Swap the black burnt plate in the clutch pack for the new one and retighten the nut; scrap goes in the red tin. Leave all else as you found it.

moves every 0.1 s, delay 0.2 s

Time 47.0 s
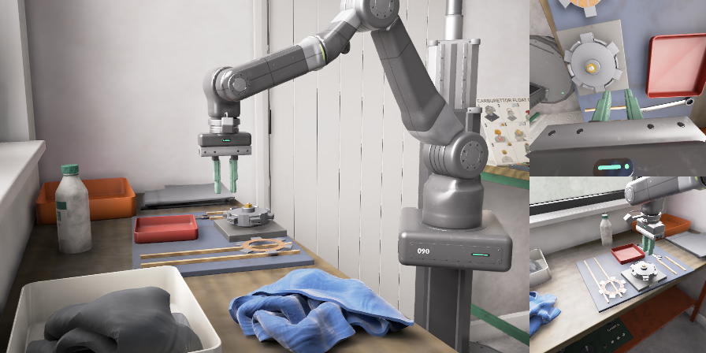C509 R480555534499600500402500479023e560455552

R516506490500505499500
R507504496
hold
hold
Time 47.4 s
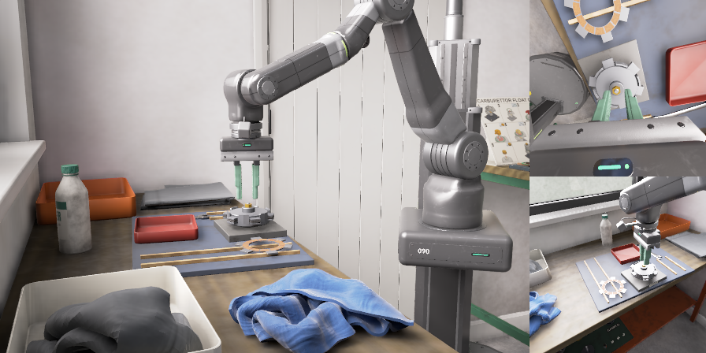C509 R491558527500600501400500491023e567451549

R501499501
R501500501
R501504501499497501500
R501507500499494501500
R501508500500495500500
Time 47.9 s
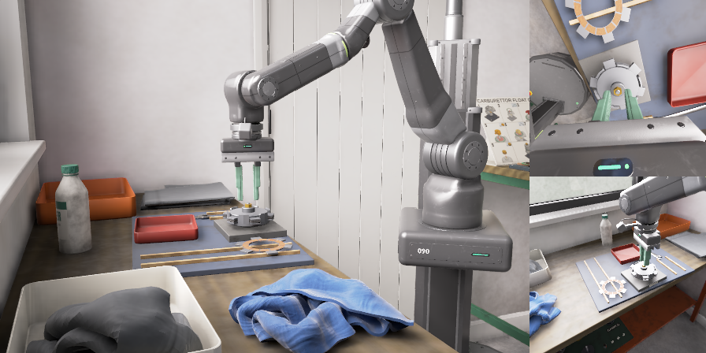C509 R491558527500600500401500490023e567451550

R501507500
hold
R501500501
R501499501500500500477
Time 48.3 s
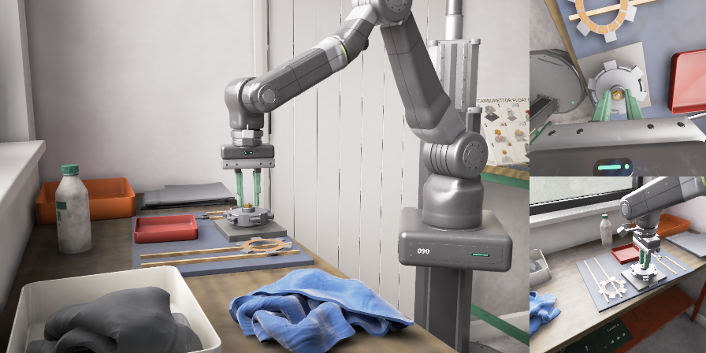C509 R491561527500600500401500485023e566452549

hold
hold
hold
hold
hold
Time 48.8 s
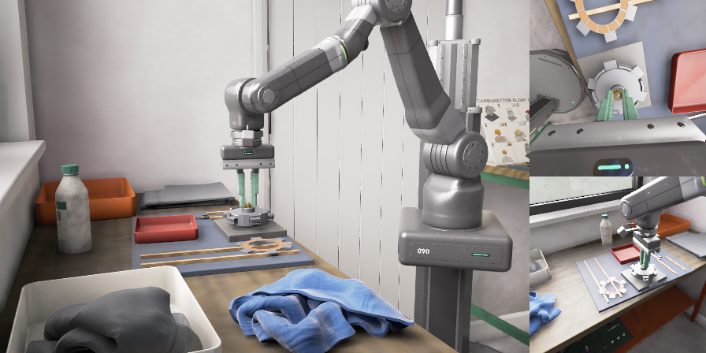C509 R491561527500600500401500485013e565452549

R501499500500478500500
R501499500500455500500
R501499500500446500500
R501499500499446500500
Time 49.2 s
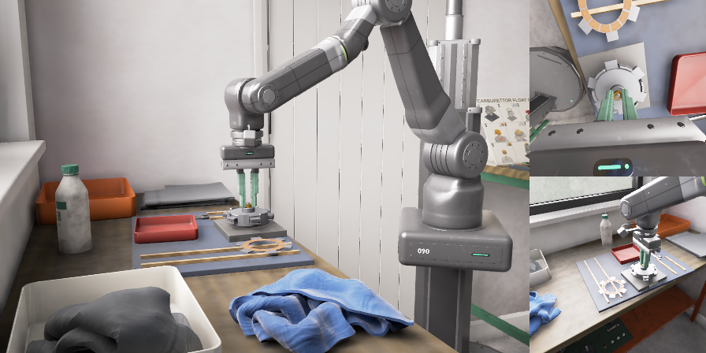C509 R491561527500600500407500464013e566452549

R501499500499446500500
R501499500500446500500
R501499500500446500500
R501499500500446500500
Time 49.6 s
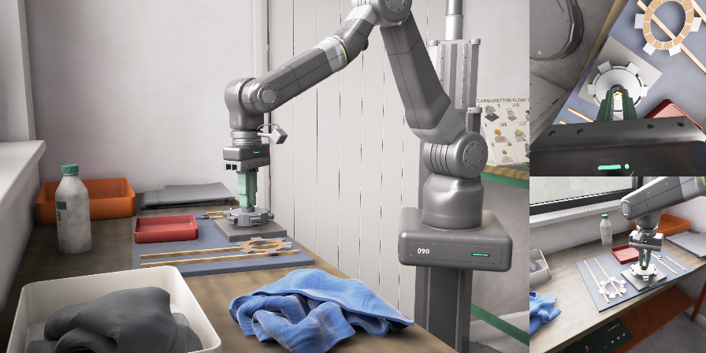C509 R491561527500600500462500408013e566452549

R501499501500446500500
R501499501500446500500
R501499501500446500500
R501499501500446500500
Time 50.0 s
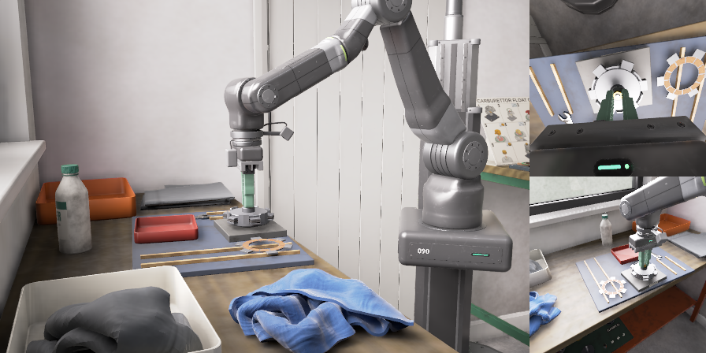C509 R491561527500600500541500409013e565452549

R501499501500446500500
R501499501500446500500
R501499501500446500500
R501499501500446500500
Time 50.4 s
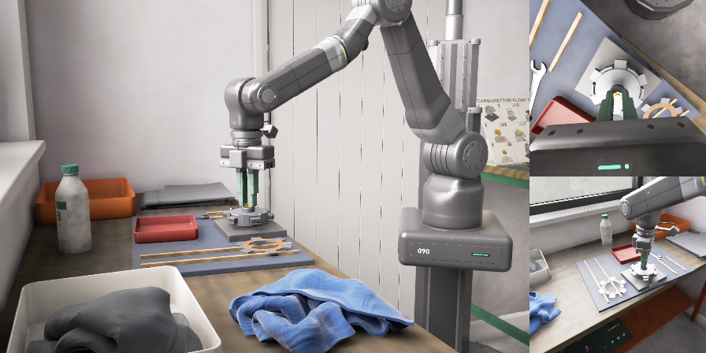C509 R491561527500600500594500466013e566452549

R501499501500446500500
R501499501500446500500
R501499501500446500500
R501499501500446500500
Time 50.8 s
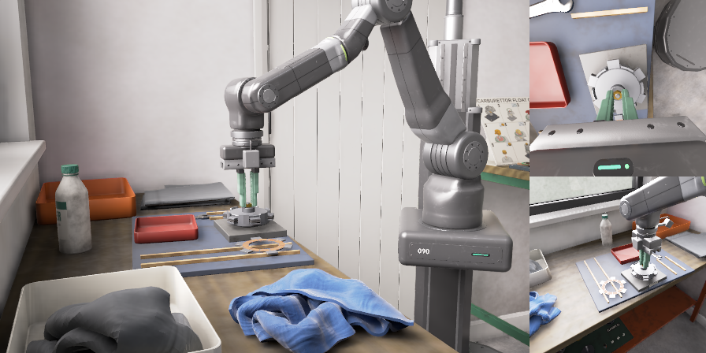C509 R491561527500600500589500545013e566452549

R500499501500446500500
R500499501500446500500
R500499501500446500500
R500499501500449500510
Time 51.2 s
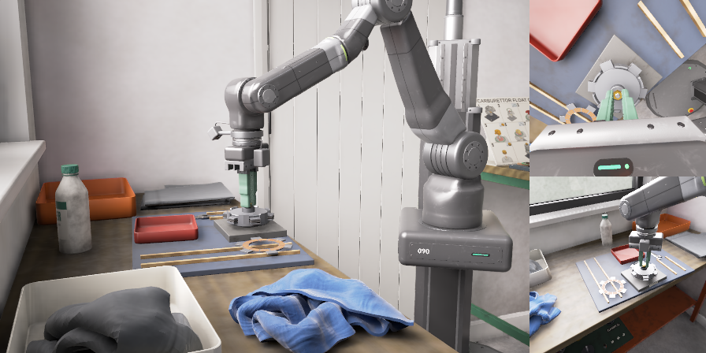C509 R491561527500600500529500596013e566452549

R500499501500468500509
hold
hold
R501499500500500500500
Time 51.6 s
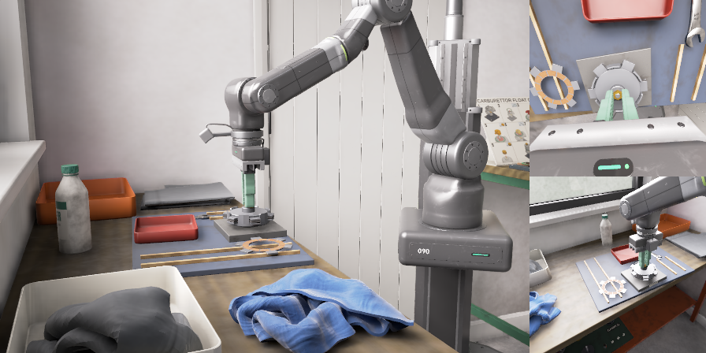C509 R491561527500600500472500596023e565452549

hold
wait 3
R501500500500522501500
R501500500500545501500
R502499501500553500500
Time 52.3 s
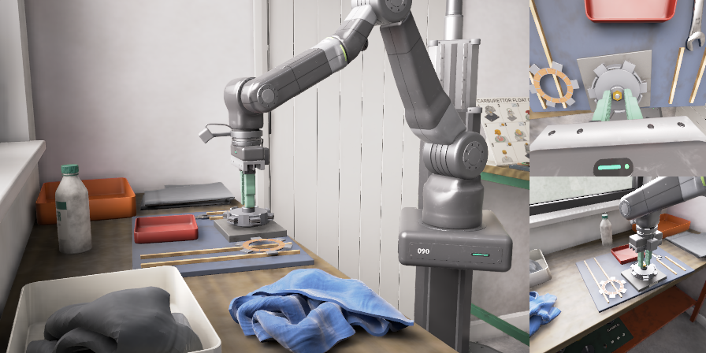C509 R491561527500600500475500597022e565452549

R501499501500554500500
R501499500500554500500
R501499500500554500500
R501499500500554500500
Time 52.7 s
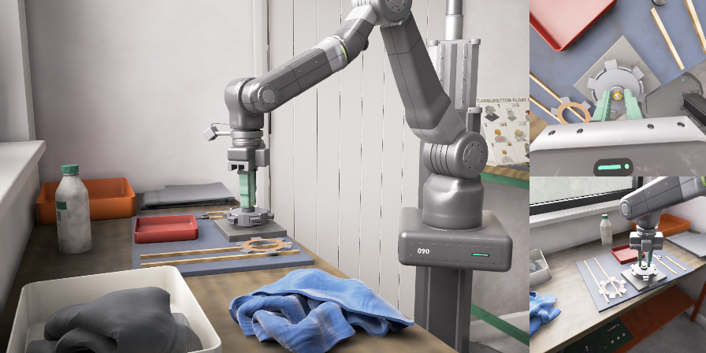C509 R491561527500600500551500586022e565452549

R501499501500554500500
R501499501500553500500
R501499500500553500500
R501499500500554500500
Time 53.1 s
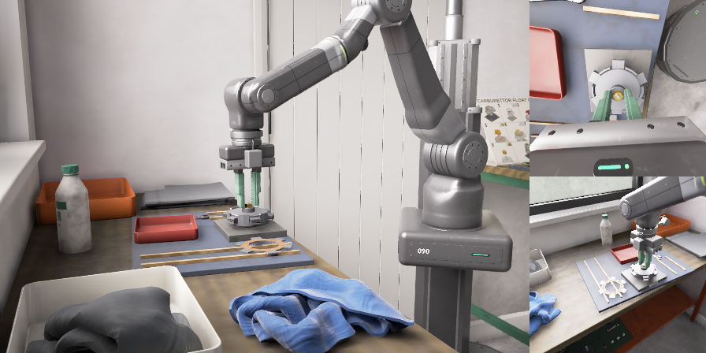C509 R491561527501600500597499523022e565452549

R501499500500554500500
R501499500500554500500
R501499500500554500500
R501499501500554500500
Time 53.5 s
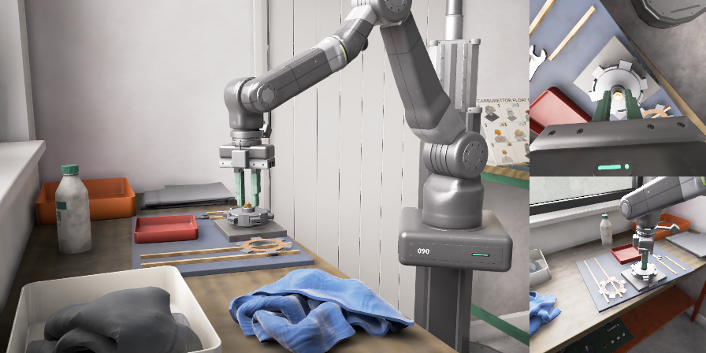C509 R491561527501600500584499446022e565452549

R501500501500554500500
R501500500500554500500
R501499500500553500500
R501499500500553500500
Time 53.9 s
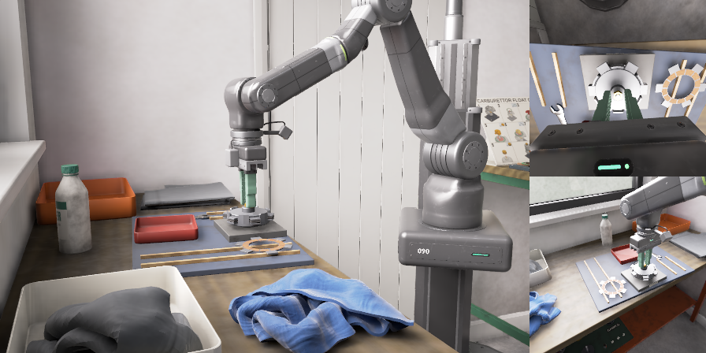C509 R491561527500600500518500402022e565452549

R501499501500554500500
R501499501500554500500
R501499501500554500500
R501499500500554500500
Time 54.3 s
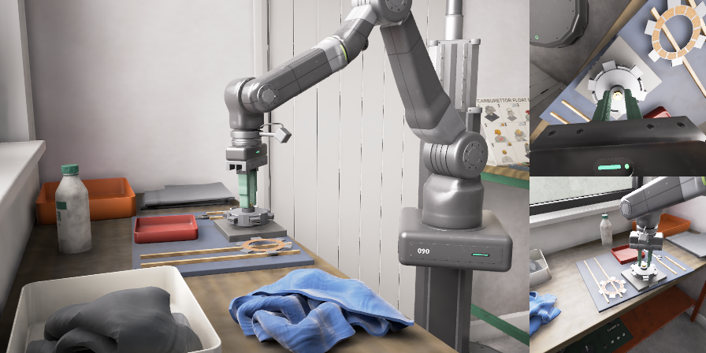C509 R491561527500600500442500418022e566452549

R501499500500554500500
R501499500500554500500
R501499501500550500500
R501499501500531501500
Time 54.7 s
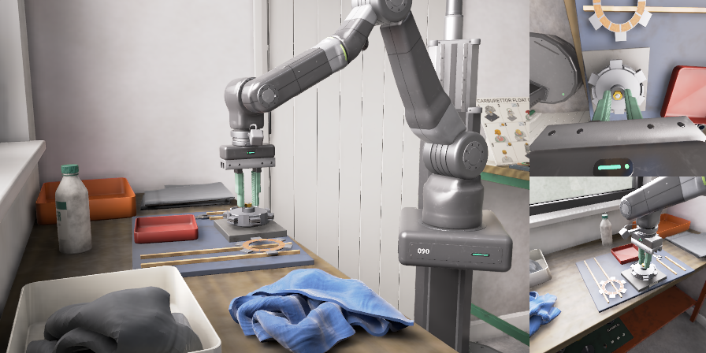C509 R491561527500600500401500485022e566452549

R501499500500511501500
hold
R500499500500500500478
hold
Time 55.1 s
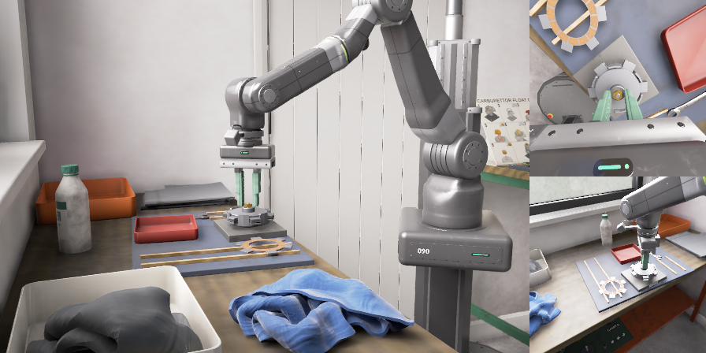C509 R491561527499600500403500523022e566452549

R501500501
hold
hold
hold
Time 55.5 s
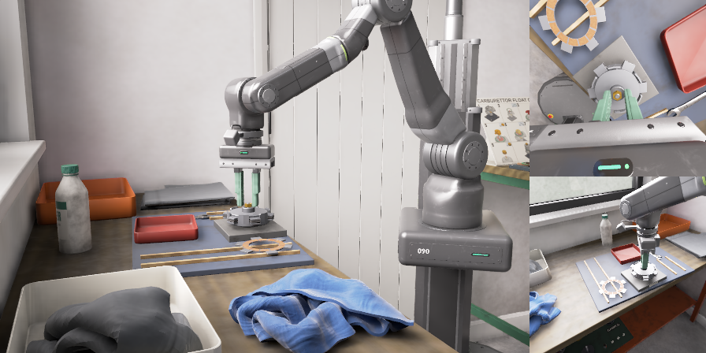C509 R491561527500600500403500523016e566452549

hold
hold
R501499500500477500500
R501499500500455500500
R501499500500447500500
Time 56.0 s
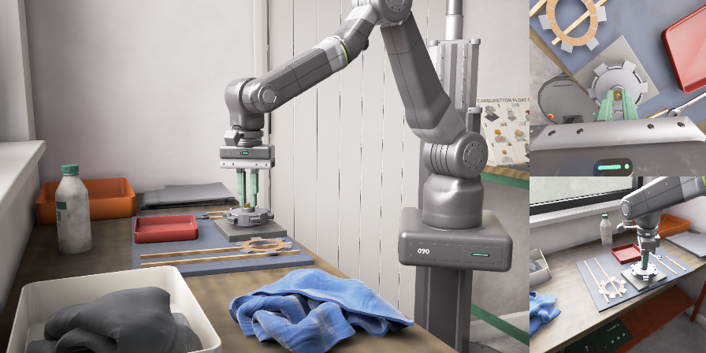C509 R491561527500600500401500510013e566452549

R501499500500447500500
R501499500500446500500
R501499500500446500500
R501499500500446500500
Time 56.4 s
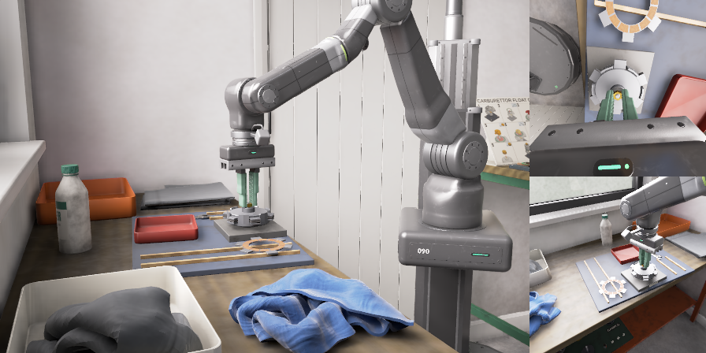C509 R491561527500600500423500436013e566452549

R501499500500446500500
R501499500500446500500
R501499500500447500500
R501499501500447500500
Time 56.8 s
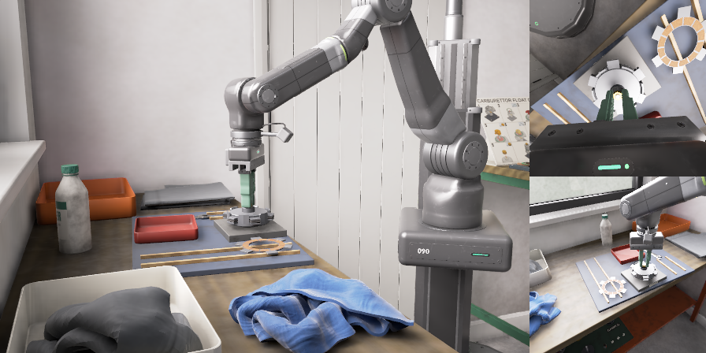C509 R491561527500600500493500400013e566452549

R501499501500446500500
R501499501500446500500
R501499501500446500500
R501499501500446500500
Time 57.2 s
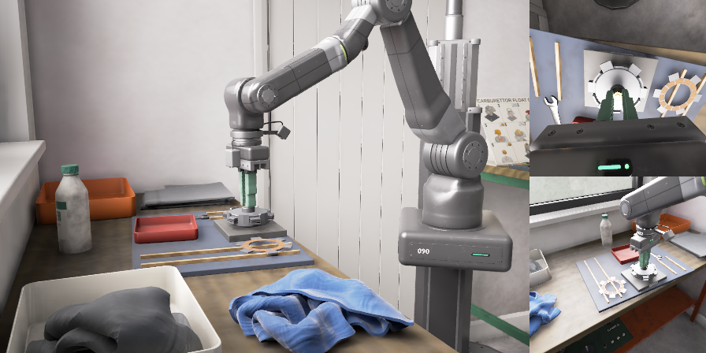C509 R491561527500600500567500426013e565452549

R501499501500446500500
R501499501500446500500
R501499501500446500500
R501499501500447500500
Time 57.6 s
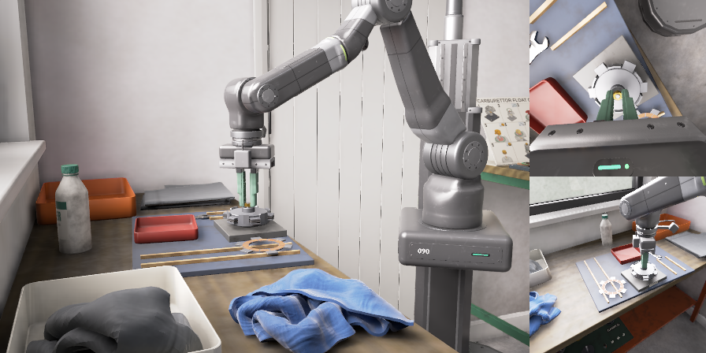C509 R491561527500600500600500497013e566452549

R501499501500447500500
R501499501500446500500
R501499501500446500500
R501499501500446500500
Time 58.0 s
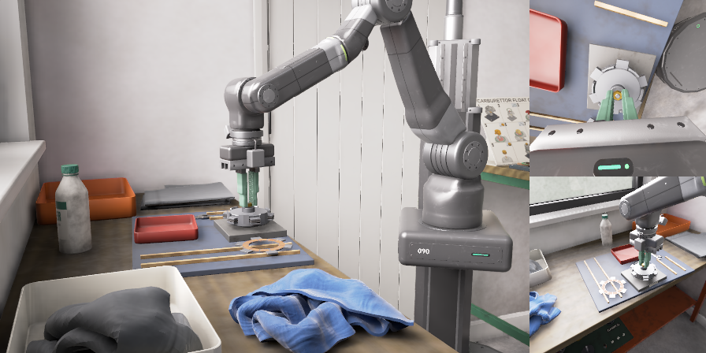C509 R491561527500600500572500570013e566452549

R500499501500446500500
R500499501500446500500
R500499501500450500510
R500499501500469500509
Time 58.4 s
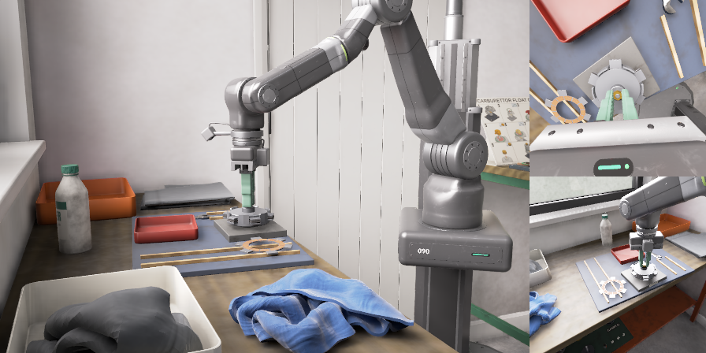C509 R491561527500600500499500600013e566452549

R500499501500489500500
R501499500
hold
hold
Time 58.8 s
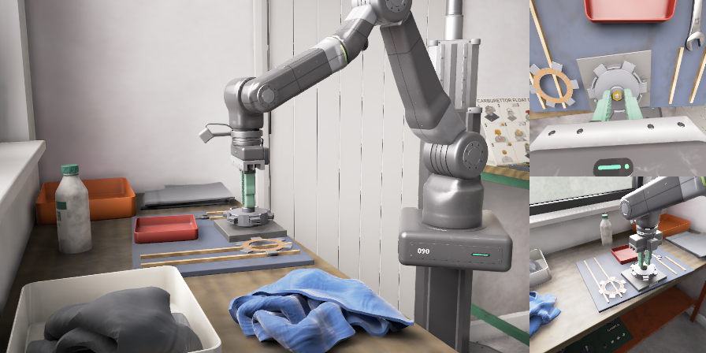C509 R491561527500600501471500596022e566452549

hold
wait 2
R501499501500522500500
R501499501500544500500
R501499500500553500500
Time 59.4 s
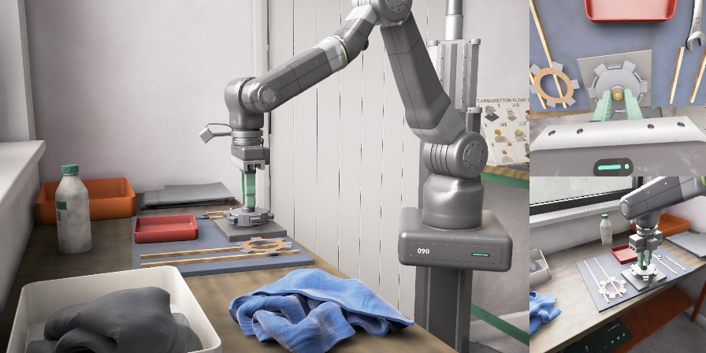C509 R491561527500600501484500599022e566452549

R501499500500554501500
R501499500500554501500
R501499500500554500500
R501499501500554500500
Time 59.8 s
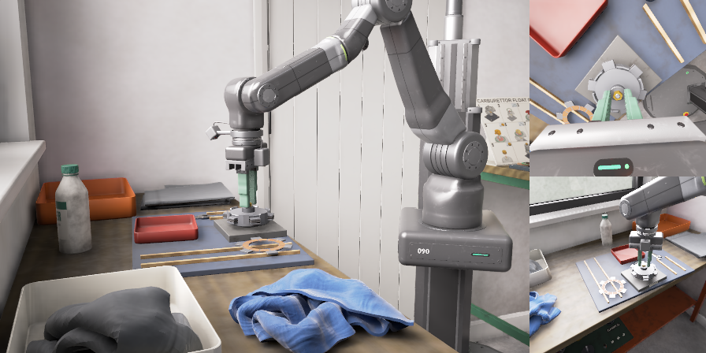C509 R491561527500600500559500580022e566452549

R501500501500554500500
R501499500500554500500
R501499500500553500500
R501499500500553500500
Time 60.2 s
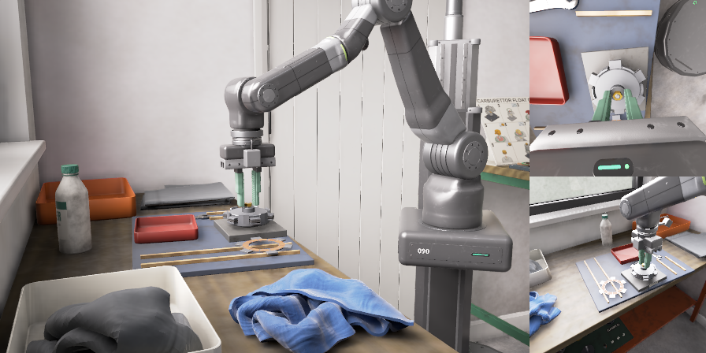C509 R491561527500600500599500512022e566452549

R501499501500554500500
R501499501500554500500
R501499500500554500500
R501499500500554500500
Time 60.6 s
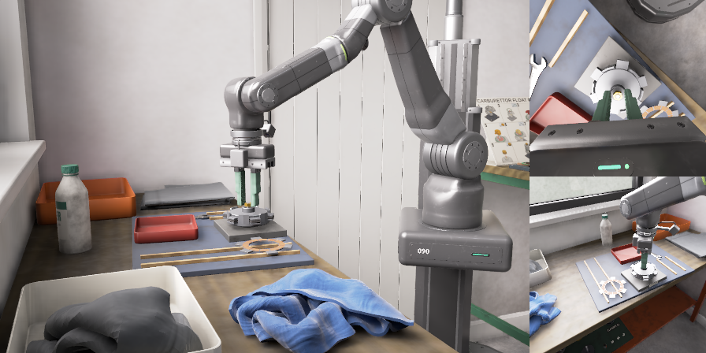C509 R491561527500600500578500437022e566452549

R501500500500554500500
R501500501500554500500
R501499501500553500500
R501499500500553500500
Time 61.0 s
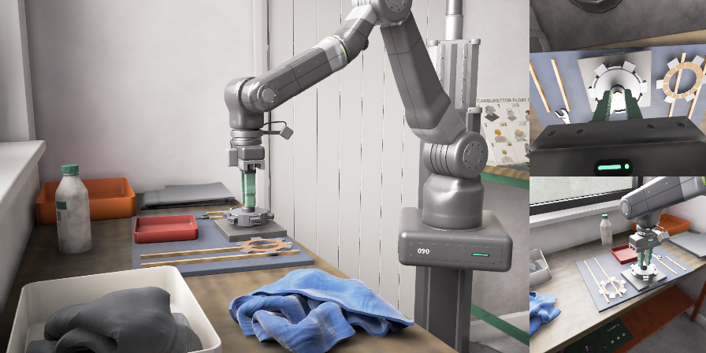C509 R491561527500600500508500400022e566452549

R501499500500554501500
R501499500500554501500
R501499501500554500500
R500499501500554500500
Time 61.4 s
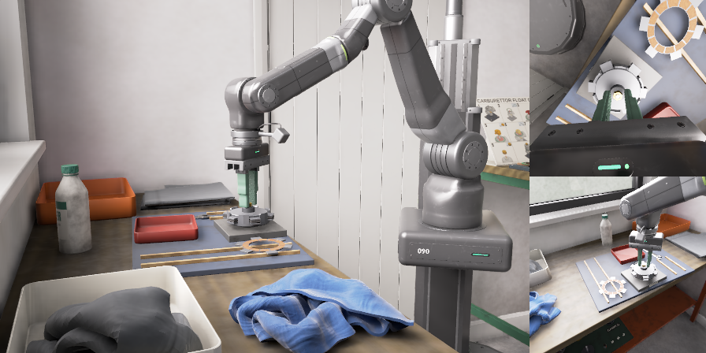C509 R491561527500600500434500425022e566452549

R500499500500554500500
R501499500500554500500
R502499500500550500500
R501499501500531501500
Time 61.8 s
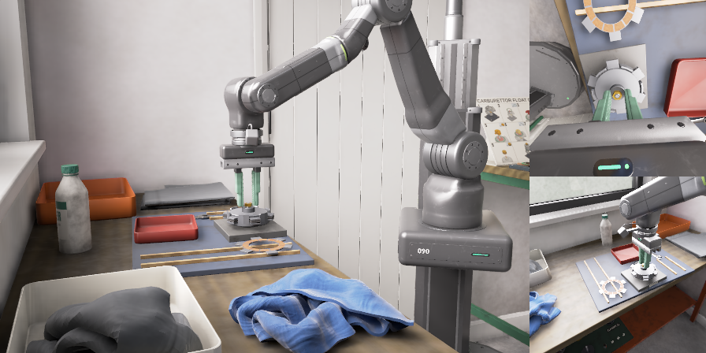C509 R491561527500600500400500496022e566452549

R501499500500511501500
hold
R501499500500500500478
hold
